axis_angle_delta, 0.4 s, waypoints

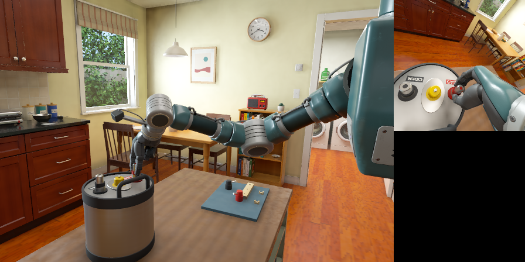R 647 -39 1044, 10 13 -99, 77 -63 0, 18, tips 16 30 124, 24 63 126, 7 63 125, -11 43 56, -22 42 51. Base. Camera 146 522 1310, 46 -87 -19, -88 -47 2

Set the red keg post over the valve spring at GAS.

position: -0.1 0.0 0.0; rotation: -0.02 0.03 -1.00 28.1; gripper: 0.3; thumb: 0.1 0.4 0.0; index: -0.1 -0.2 -0.1; middle: 0.0 -0.1 -0.1; ring: 0.0 0.0 0.0; little: 0.1 -0.1 0.0
base: 0.0 0.0 0.1
